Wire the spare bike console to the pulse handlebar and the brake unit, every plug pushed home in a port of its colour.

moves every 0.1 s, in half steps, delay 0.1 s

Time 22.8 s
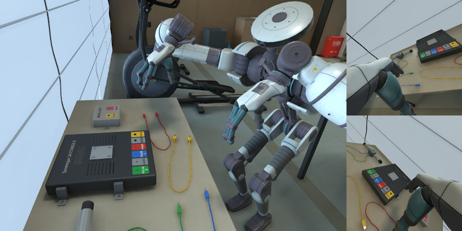C528 R490591492500600500415500447119t521486652i530630654m506630655e491579612 L562596409499600500585500553119t522514652i530370654m506370654e673591367

hold
Li499500500m500502500
Li497500500m500524498
Li495500500m500554482
Li493500499m502567454
Lm503548448
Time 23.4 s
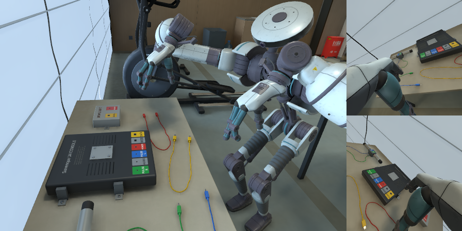C528 R490591492500600500415500447119t521486652i530630654m506630655e491579612 L562596409499600500585500553102t522514652i526371653m506411645e673591367

Lm502521463
hold
Lm500502492
Li500501500m500501494
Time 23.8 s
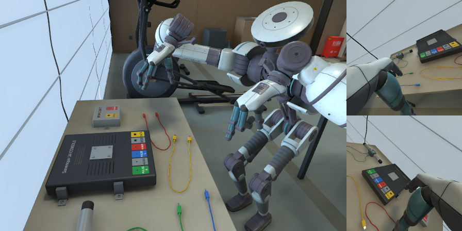C528 R490591492500600500415500447119t521486652i530630654m506630655e491579612 L562596409499600500585500553084t522514652i522374654m508446597e673591367

R497500510500498500500 L500502500t500497501i500504500
R495498524500494500500 Lt500493501i500506500m500500498
R488494549500486500500 L500502500t500490501i499506499
R482490576500478500500 Lt499489501i499507499
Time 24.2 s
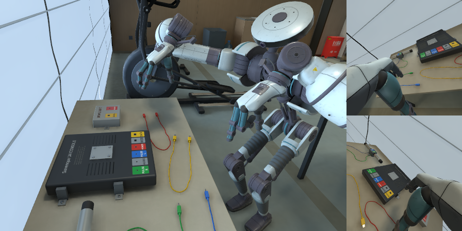C528 R489591496500600500418500443119t521486652i530630654m506630655e492579617 L562596409499600500585500553072t522507653i522384655m508446593e673591367

R474488606500472500500 Lt500490500i500508499
R470486625500468500500 L500500502t500490500i500509500
R466486635500464498500 Lt500489500i500510496
R466486637500462498500e588510630 Lt500491499i501510491
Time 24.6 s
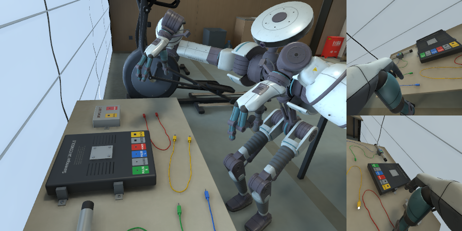C528 R483589519499600500432500427119t521486652i530630654m506630655e505584642 L561596409499600500585500553053t521494653i521395654m508446593e673591367

R467486627500464498500e586504614 Lt500490493i502510485
R471486613498470500500 Lt502490487i503509485
R479490586500476500500 Lt502490484i502509490
R484494560500484498500 Lt502493487i502509495
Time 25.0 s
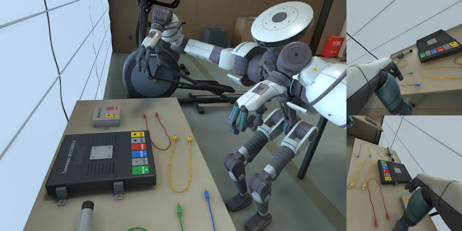C528 R478586542499600499450499414119t521486652i530630654m506630655e520584661 L562596409499600500585500553033t523480641i525409637m508446593e673591367

R490498531502492498500 Lt501493492i501509499
R496500512 Lt500492496i501505500
R500500502 Lt500490498i501505500
R500500500500500500500 Li500504500
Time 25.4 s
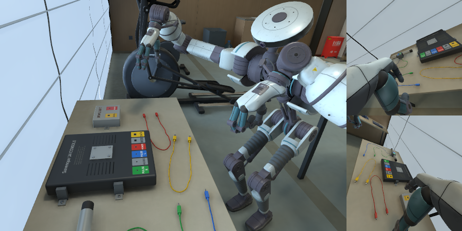C528 R476586546500600500453500412119t521486652i530630654m506630655e522584663 L561597409499600500585500553019t524471633i526417635m508446593e673591367

Lt500497500i500503500
Lt500499500
Lt500499500
Lt500497500 B498498496
Lt500499499i500502499 B491492484
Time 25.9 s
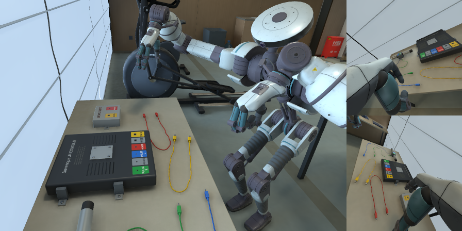C528 R476586546500600500453500412119t521486652i530630654m506630655e523585664 L561597409499600500585500553013t524466633i526420635m508446593e673591367

Lt501496498i501506497m500500497 B481485466
R501498510 Lt500501500i500501500m500499500 B470477449
Lt500497500i500502500m500500499 B463472437
Lt500500501i500497501m500500502 B459469431
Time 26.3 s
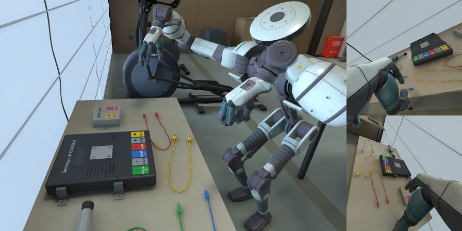C528 R479586566500600501446501416119t521486652i530630654m506630654e535585681 L553597423500600501589500546009t524463632i527424634m508446591e662591373

Li500498501 B460470432
B464473438
B471478451
B481485466
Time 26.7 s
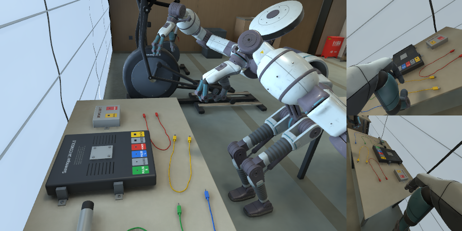C528 R497586623500600499430499428119t521486652i530630654m506630655e578585725 L540596468500600500596500527010t524463633i526421636m508446593e634591397

hold
hold
hold
hold
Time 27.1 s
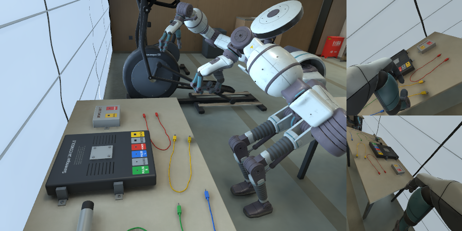C528 R502586633500600500427499431119t521486652i530630654m506630654e583585729 L538596476500600500597500523010t524463633i526421636m508446593e631591400

hold
hold
hold
hold
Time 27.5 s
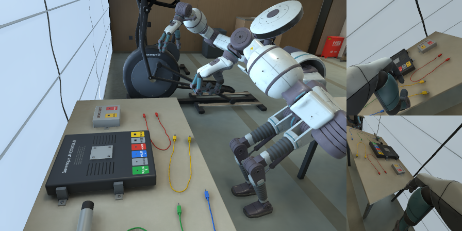C528 R502586633500600500427500431119t521486652i530630654m506630654e583584729 L539596476499600500597500523010t524463633i526421636m508446593e631591400

hold
hold
hold
L500500500
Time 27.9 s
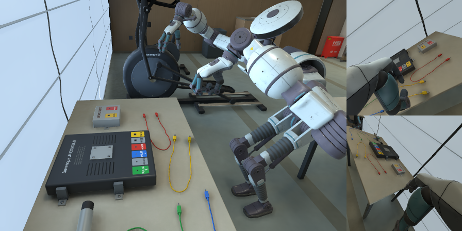C528 R501586633500600500427500431119t521486652i530630654m506630654e583585729 L538597476500600501597500523010t524463633i526421636m508446593e631591400

L497502496500500498500
L491506491503502494500
L486508486505504493500
L481512479506506489500
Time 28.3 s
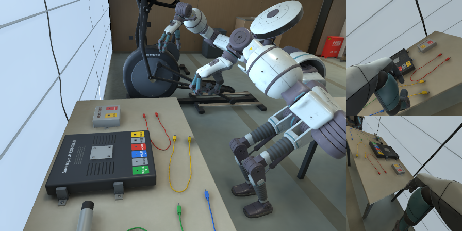C528 R501586633500600500427500431119t521486652i530630654m506630654e583585729 L537597475502600502597498522010t524463633i526421636m508446593e631592400

L475516473508508487500e502500500
L470520466510510483500e504498499
L465522459512510481500e502500498
L462526451514510482500e500502500
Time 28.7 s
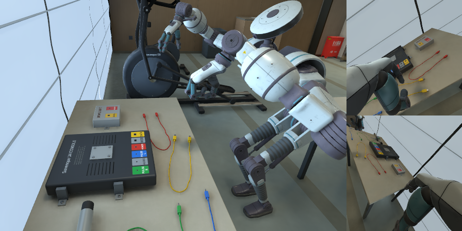C528 R501586633500600500427500431119t521486652i530630654m506630654e583584729 L533600469512599507598487516010t524463633i526421636m508446593e631592400

L459530444518512482500e500508500
L458534436520512484500e502504500
L457538430524512487500e502506500
L456538422526510489500e506506499
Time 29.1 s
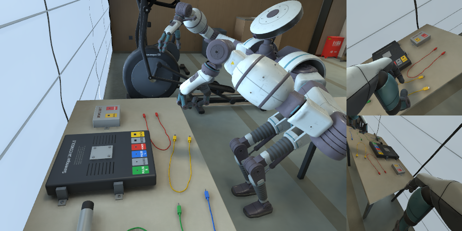C528 R501586633500600500427500431119t521486652i530630654m506630654e583584729 L525607458526595518596473505010t524463633i526421636m508446593e630593400

L457542414527510491500e500506500
L458544408527508495500e500506500
L461548400526506499500e500506500
L464548392526502503500e502506500
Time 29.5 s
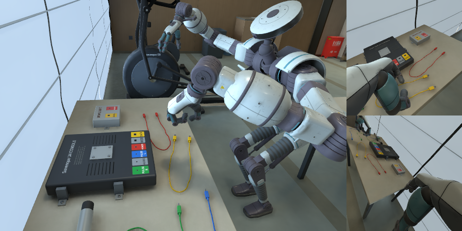C528 R501586633500600500427500431119t521486652i530630654m506630654e583585729 L518614444532589531594468494010t524463633i526421636m508446593e630594400

L468550387525500507500e506504499
L475550384523496511500e506506499
L479552380518494514500e506508499
L483548379516492516500e504506501
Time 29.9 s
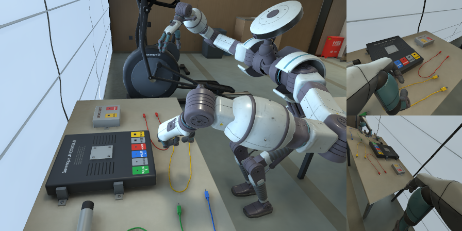C528 R501586633500600500427500431119t521486652i530630654m506630654e583585729 L511623422530583547595473488010t524463633i526421636m508446593e630595400

L491550380512490516500e504506501
L499546385510488517500e506508499
L504542390506488517500e506506499
L508538394502488516500e502502498
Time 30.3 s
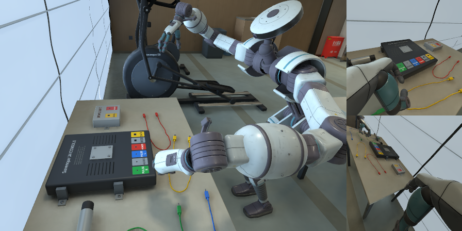C528 R501586633500600500427500431119t521486652i530630654m506630654e583585729 L508634396515580557599486493010t524463633i526421636m508446593e631597400

L510532405500488514500e504502501
L513528415498488512500e506504501
L513524429497490510500e506504501
L512518441497492510500e502500498
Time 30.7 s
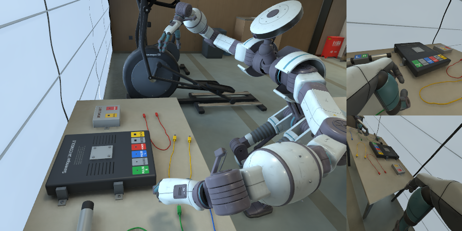C528 R501586633500600500427500431119t521486652i530630654m506630654e583585729 L510640377503581559600495501010t524463633i526421636m508446593e631598401

L510514457497494508500
L508510471498496504500
L504504486
L501500496500498500500
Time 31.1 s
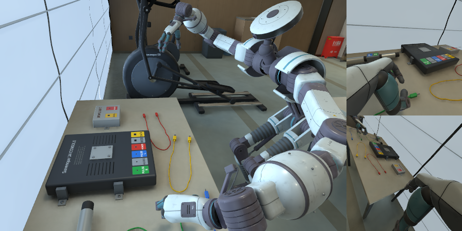C528 R501586633500600500427500431119t521486652i530630654m506630654e583585729 L512643369498582557600500504010t524463633i526421636m508446593e631598400

hold
hold
hold
L499506506
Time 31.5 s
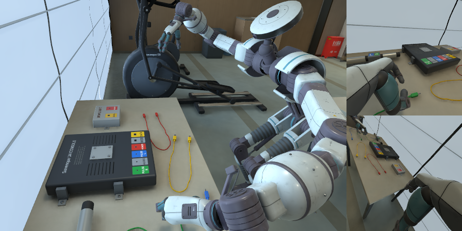C528 R501586633500600500427500431119t521486652i530630654m506630654e583585729 L512643369497582557600500505010t524463633i526421636m508446593e631598400

L500516514
L500530528
L501538538
L501544540500498502500
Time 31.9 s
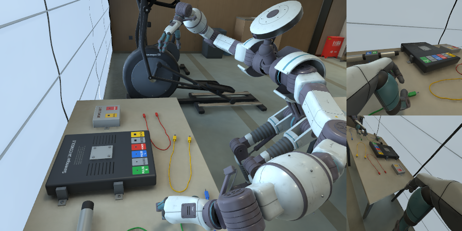C528 R501586633500600500427500431119t521486652i530630654m506630654e583585729 L512648373497582557600500505010t524463633i526421636m508446593e635600400

L501546536
L500542528
L501536520
L501524510
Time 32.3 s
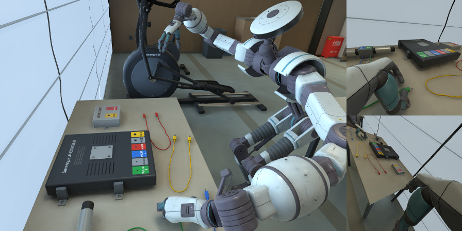C528 R501586633500600500427500431119t521486652i530630654m506630654e583585729 L512655379496582557600501506010t524463633i526421636m508446593e639602399

L499516504
hold
hold
hold
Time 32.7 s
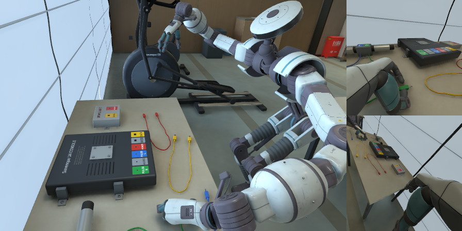C528 R501586633500600500427500431119t521486652i530630654m506630654e583585729 L512658380496582557600501506010t525463633i526421636m508446593e639603399

Lt500497501i500504500
Lt499495501i500505500
Li500505499
Li501505500
Lt500497500i501505500
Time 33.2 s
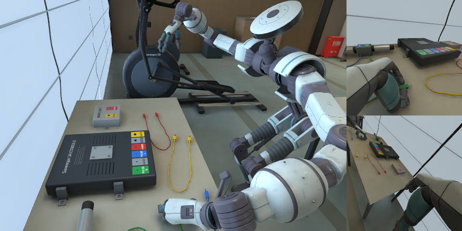C528 R502586633500600500427500431119t521486652i530630654m506630654e583585729 L512658380496582557600501506003t524459634i527425635m508446593e639603399

Li501505500
Lt500501499i500501499
Lt500496497i500504497m500500498
Lt501491495i502509495m500501496
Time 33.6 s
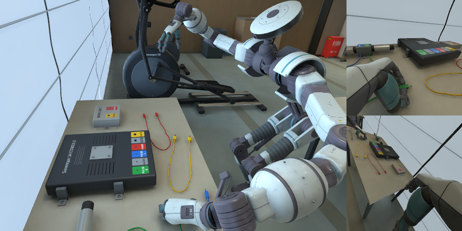C528 R501586633500600500427500431119t521486652i530630654m506630654e583585729 L512658380496582557600500506001t525458633i527429635m508446593e639603399

Lt500493497i501506497
L500498500i501505498m500500496
L500490500t500495499m501500496
L500478500m501500496
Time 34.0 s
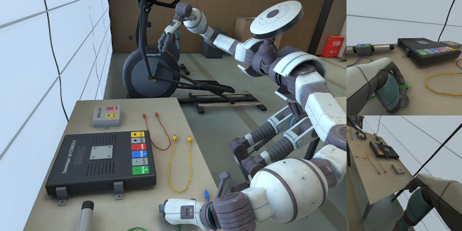C528 R501586633500600500427500431119t521486652i530630654m506630654e583585729 L512658380496582557600501506000t524457632i527430635m508446588e639603399

L500462500m500500496e506482499
L500454500e506478499
L500454500m500500496
L500468500
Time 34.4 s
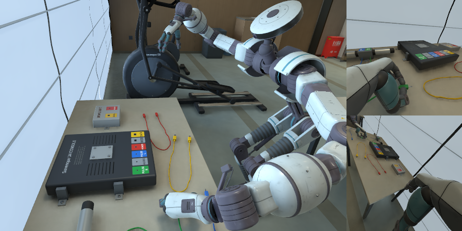C528 R501586633500600500427500431119t521486652i530630654m506630654e583584729 L512651380496582557600501506000t524457633i527430635m509446583e640600399

Lm500499497
hold
hold
Lt502495498m500499498
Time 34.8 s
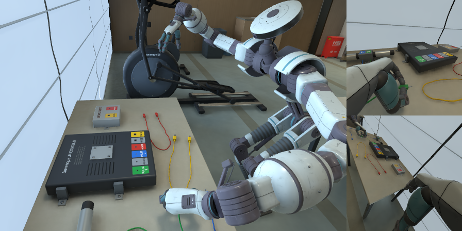C528 R501586633500600500427500431119t521486652i530630654m506630654e583584729 L512648380496582557600501506000t524457633i527430635m509445580e640599399

hold
hold
hold
L496494503494500501500t501494498i501506497
